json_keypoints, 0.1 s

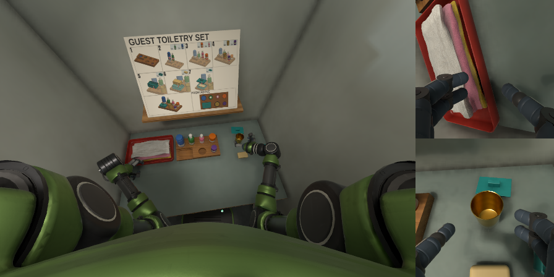R 542 -231 900, 71 15 -69, 21 -98 -1, 78, tips 0 -48 145, 12 47 147, -12 47 146. L 361 416 893, 51 -15 -85, -82 23 -53, 43, tips 0 31 146, 12 -29 146, -12 -30 147. Base. Head 0 60. Camera 99 0 1711, 50 0 -87, 0 -100 0
{"right": {"points": [457.3, -249.7, 982.5, 532.1, -183.5, 900.0, 552.3, -279.0, 899.5], "thumb": [0.0, -48.0, 145.1], "index": [11.5, 46.6, 146.7], "middle": [-11.5, 46.8, 146.3]}, "left": {"points": [300.4, 433.7, 995.3, 335.4, 423.7, 876.7, 387.2, 408.8, 910.2], "thumb": [0.0, 31.1, 145.7], "index": [11.5, -29.3, 146.3], "middle": [-11.5, -29.5, 146.6]}, "base": [0.0, 0.0, 0.000], "head": [0.002, 1.051]}

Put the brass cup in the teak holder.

{"right": {"points": [459.6, -254.7, 982.3, 534.2, -188.5, 899.4, 554.4, -284.9, 899.1], "thumb": [0.0, -48.5, 145.1], "index": [11.5, 47.1, 146.7], "middle": [-11.5, 47.4, 146.3]}, "left": {"points": [300.3, 433.8, 995.2, 335.3, 423.9, 876.5, 387.3, 408.9, 910.1], "thumb": [0.0, 31.6, 145.7], "index": [11.5, -29.1, 146.2], "middle": [-11.5, -30.1, 146.5]}, "base": [0.1, -0.1, 0.000], "head": [0.004, 1.051]}
